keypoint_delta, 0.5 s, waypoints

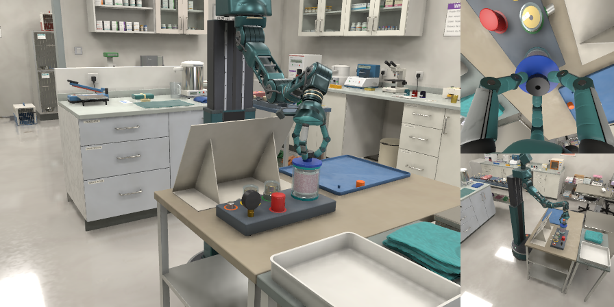R 243 324 1221, 0 100 0, 45 0 89, 40, tips 0 -28 152, 25 15 153, -25 14 151. Base. Camera 508, 0 26 97, 100 -1 0

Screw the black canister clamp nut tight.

R499500499525500506476500495t500504500i493496500m504498501 B500500500
